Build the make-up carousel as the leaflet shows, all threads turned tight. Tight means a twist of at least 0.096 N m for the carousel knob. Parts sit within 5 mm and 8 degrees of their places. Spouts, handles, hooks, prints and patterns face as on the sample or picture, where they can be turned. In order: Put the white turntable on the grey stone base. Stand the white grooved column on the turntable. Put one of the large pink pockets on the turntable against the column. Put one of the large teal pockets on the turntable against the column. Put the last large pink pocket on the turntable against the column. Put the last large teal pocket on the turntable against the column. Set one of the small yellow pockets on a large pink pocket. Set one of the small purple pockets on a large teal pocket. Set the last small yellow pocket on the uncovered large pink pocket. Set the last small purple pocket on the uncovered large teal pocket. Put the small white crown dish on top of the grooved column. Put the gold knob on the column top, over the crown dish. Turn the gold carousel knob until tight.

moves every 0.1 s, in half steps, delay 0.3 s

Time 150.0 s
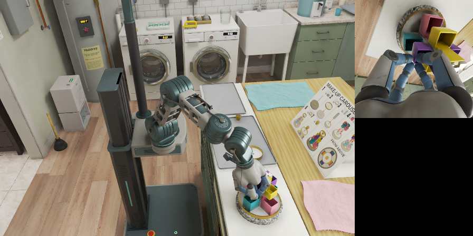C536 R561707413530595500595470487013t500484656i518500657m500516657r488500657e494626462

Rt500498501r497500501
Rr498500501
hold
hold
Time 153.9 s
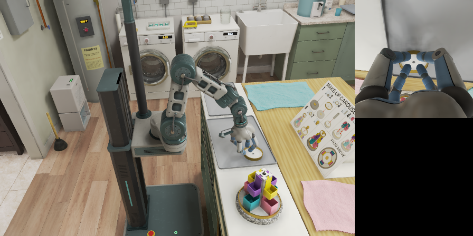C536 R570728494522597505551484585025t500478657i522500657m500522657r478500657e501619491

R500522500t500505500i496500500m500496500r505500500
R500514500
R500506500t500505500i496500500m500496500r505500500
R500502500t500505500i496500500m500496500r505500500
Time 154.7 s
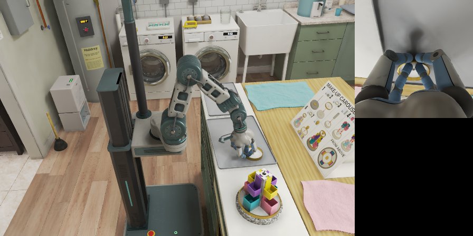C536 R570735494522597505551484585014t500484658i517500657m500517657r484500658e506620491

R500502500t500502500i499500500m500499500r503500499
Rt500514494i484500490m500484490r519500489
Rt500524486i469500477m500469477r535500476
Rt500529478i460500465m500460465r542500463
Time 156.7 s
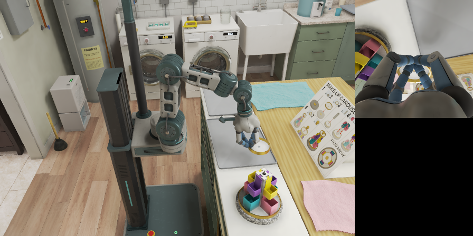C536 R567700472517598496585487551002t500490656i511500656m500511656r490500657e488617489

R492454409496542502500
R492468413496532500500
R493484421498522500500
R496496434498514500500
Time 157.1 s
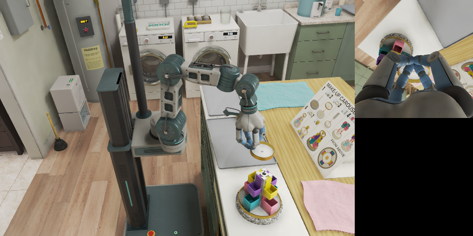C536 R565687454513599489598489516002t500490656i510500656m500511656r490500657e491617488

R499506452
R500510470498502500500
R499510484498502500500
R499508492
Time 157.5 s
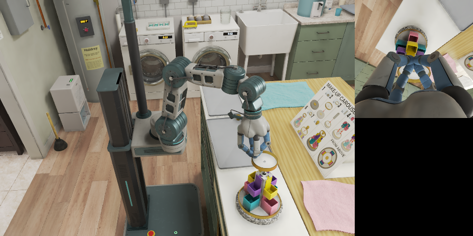C536 R563682437510599487599489498002t500490656i510500656m500511656r490500657e496618484

Ri462499468m500463469r540499466
Ri462499468r540499466
Ri462499468r540499466
Ri462499468r540499466
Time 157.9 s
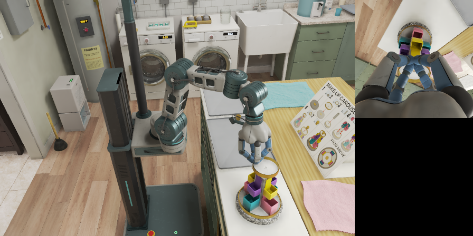C536 R563684432510598486599489497002t500490656i511500656m500511656r490500657e498619482

R500502500i462499468r540499466
R500504500498500502500i462499468r540499466
R500506500496500502500i462498468r540498466
R502508502i462498468r540498466
R502508502i462498467r540498465
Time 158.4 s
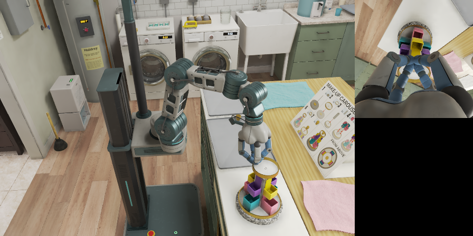C536 R563685432510598485599490497002t500490656i511500656m500511656r490500657e498619482

R500508500i462498467r540498465
R500510500i462498468r540498466
R500510500i462498468r540498466
R500510500i462498467r540498465
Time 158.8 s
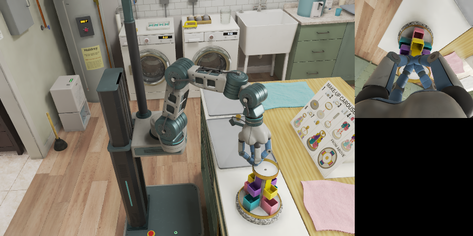C536 R563686432509598484599490497002t500490656i511500656m500511656r490500657e498619483

R500508500i462498467r540498465
R500508500i462498467r540498465
R500506500i462498467r540498465
R500506500i462498467r540498465
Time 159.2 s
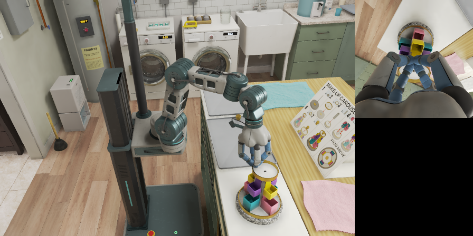C536 R563689432509598484599490497002t500490656i510500656m500511656r490500657e498619483

R500504500i462498467r540498465
R500504500i462498468r540498466
R500504500i462498468r540498466
Rt500514491i479499486m500479487r523499485
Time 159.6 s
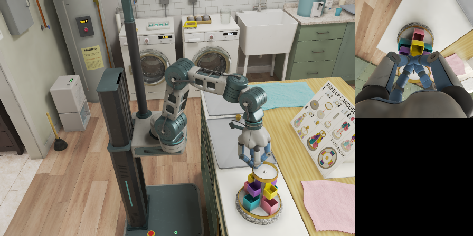C536 R563690432509598484599490497002t500490656i510500656m500511656r490500657e498619482

Rt500501500i500500499m500499500r500500499
Rt500498500i502500500m500502500r498500500
Rt500497500i503500500m500504500r496500500
Rt500492500i508500500m500509500r491500500
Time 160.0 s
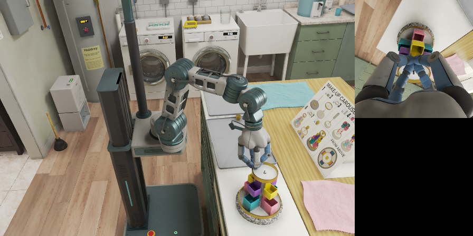C536 R563691432509598484599490497003t500489656i511500656m500511656r489500657e498619482

Rt500491500i510500501m500511501r489500500
Rt500492500i508500501m500510501
Rt500497501i503500501m500503501r497500501
hold
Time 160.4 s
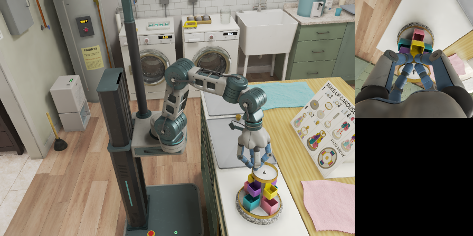C536 R563691432509598484599490497016t500482657i517500656m500517656r483500657e498619482

Rr501500500
Rm500499500
Rm500499500
Rm500499500
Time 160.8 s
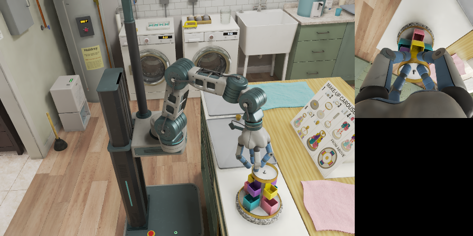C536 R563691432509598484599490497027t500477658i522500657m500523657r477500658e498619482

R500496500m500499500
R500488500
R500480504
R501474508e498502500
R502474524502498502500t500493500i507500500m500508500r492500500
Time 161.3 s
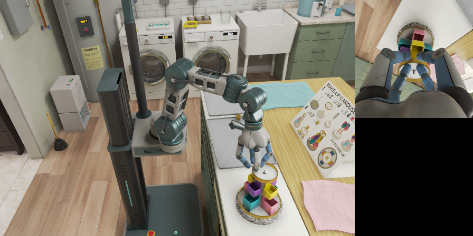C536 R563690432509598484599490497025t500478658i522500657m500522657r478500657e498619482

R503478544502496502500
R507486573500492502500i506500500
R510498597502486504500
R511510611504480506500
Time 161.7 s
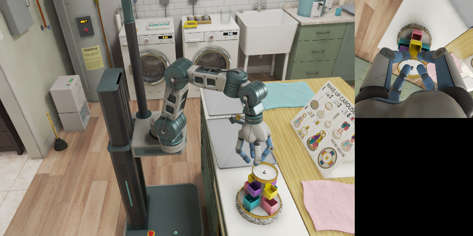C536 R564685436509598484600491498032t500474658i525500658m500525657r474500657e497619483

R512520617503474508500
R512524619505468508500
R510526619507464508500
R510530617507462508500
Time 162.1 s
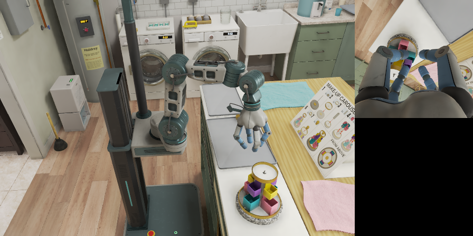C536 R566685457508599486599494510040t500471658i529500658m500529657r470500657e494618490

R512532617507460508500
R512532617508460507500
R510534617508462507500
R510536617508466507500
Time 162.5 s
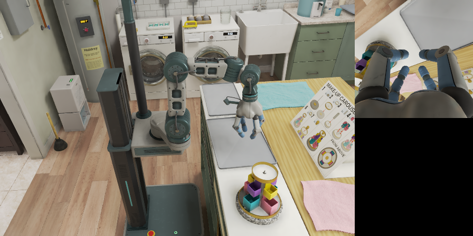C536 R568691482504600491593499536040t500471658i529500658m500530657r470500657e494617494

R512540619508470505500e541502515
R512540619508476503500
R510542617506484502500
R512544619504490502500
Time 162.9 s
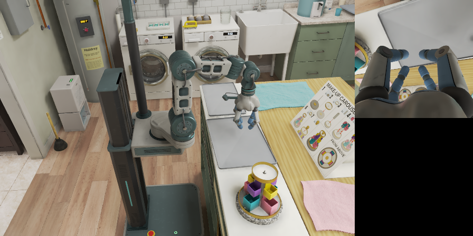C536 R570699508501600496580501560040t500471658i529500658m500530657r470500657e499617497

R514544619
R513544615
R511548615502500498500
R511550611
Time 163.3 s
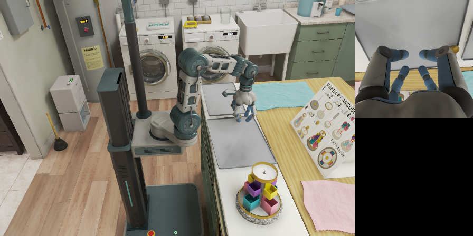C536 R573708534499600499573501568040t500471658i529500658m500530657r470500657e510618504

R509548603
R509542583
R506534557
R504524532
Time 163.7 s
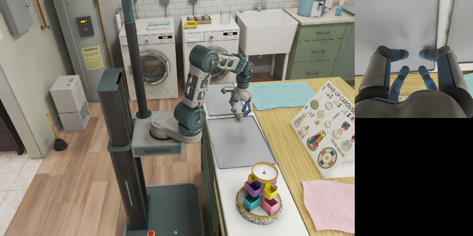C536 R575720561500600499573501568040t500471658i529500658m500530657r470500657e525622522

R501518516
R502510506
hold
hold
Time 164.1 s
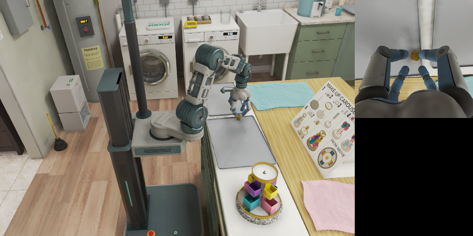C536 R576726569500600499573501568040t500471658i529500658m500530657r470500657e529624528

hold
R500500500
R500504500
R500508500
R500516500
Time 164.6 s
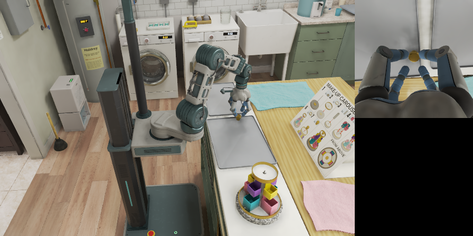C536 R576726570500600500573500568040t500471658i529500658m500530657r470500657e530624529

R500524500
R500526500
R500522500
R500516500t500506500i495500500m500495500r505500500
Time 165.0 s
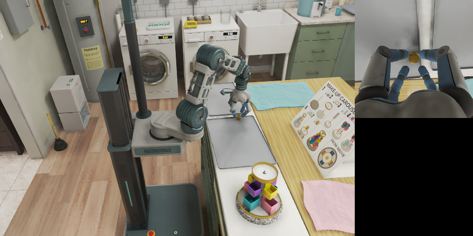C536 R576729570500600500573500568040t500471658i529500658m500530657r470500657e531624529

R500510500
R500506500t500506500i495500500m500495500
Rt500506500i495500500m500495500r505500500
Rt500506500i495500500m500495500r505500500
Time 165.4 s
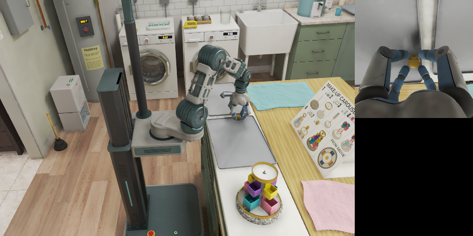C536 R576733570500600500573500568035t500474658i527500658m500527657r472500657e532626531

Rt500501499i495500500m500500499
Rt500504498i496500498m500495498r503500499
Rt500509496i490500495m500488495r510500495
Rt500513494i483500491m500481492r516500492
Rt500513494i482500491m500480491r518500491
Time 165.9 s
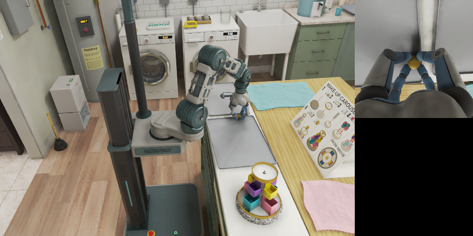C536 R576734570500600500573500568027t500479659i523500658m500524658r477500658e533626531

Ri482500491
R500496500
R500486500
R500474496
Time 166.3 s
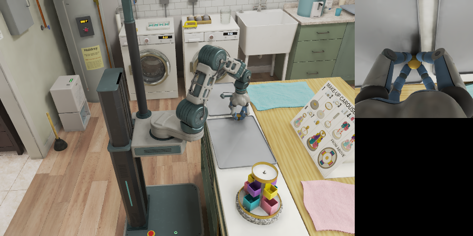C536 R576734570500600500573500568024t500480657i521500657m500523657r478500657e533626531

R501462488
R500450468500498500500
R498438444500494500500
R497432420500486500500
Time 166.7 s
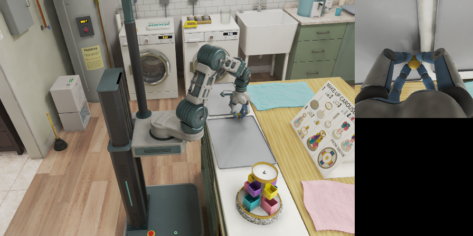C536 R576730569500600500573500568024t500480657i521500657m500523657r478500657e531625530

R496432404500480500500
R497436394500474502500
R495440387500470502500
R497444386498464500500
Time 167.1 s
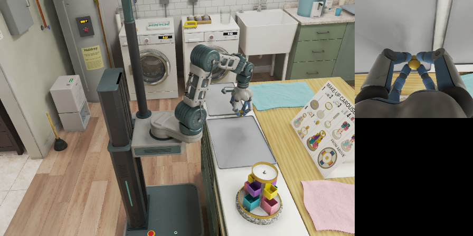C536 R576717556501600500568499573024t500480657i521500657m500523657r478500657e524621520

R495448385498460500500
R495450383498458502500
R498452382498456502500e467500458
R498456382498454500500
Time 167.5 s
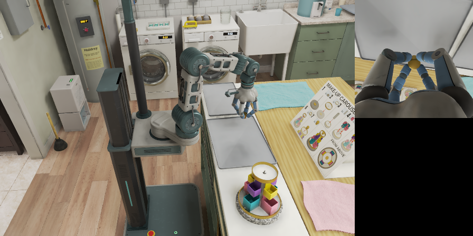C536 R575704531501600500548499588024t500480657i521500657m500523657r478500657e512618506

R496458381500452500500
R498460382500452500500
R498464380498452500500
R496466377498454500500
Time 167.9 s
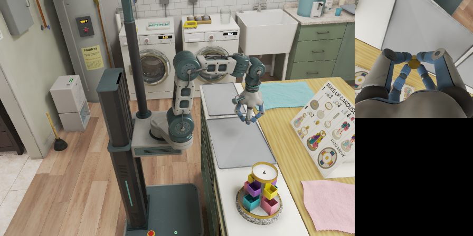C536 R574694506500600500517500599024t500480657i521500657m500523657r478500657e504618497

R496468379498456500500
R498470378498458500500
R498474376498462500500
R496480375500466500500
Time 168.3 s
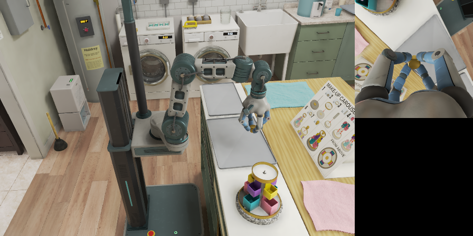C536 R573686480500600501482499598024t500480657i521500657m500523657r478500657e501618491

R498484376500470500500e526524446
R498490380498476498500e526528440
R497498388498484498500e527526448
R498504404500490500500e531526456
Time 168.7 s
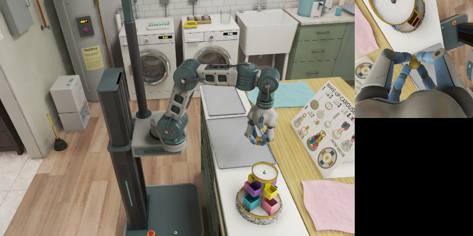C536 R572680453499600501456499590024t500480657i521500657m500523657r478500657e506621483

R501508426500494500500e527526462
R501510448
R500508466
R501506482
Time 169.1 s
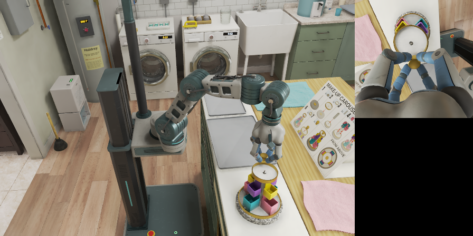C536 R571681430499600500446499584024t500480657i521500657m500523657r478500657e512626472

hold
hold
hold
hold
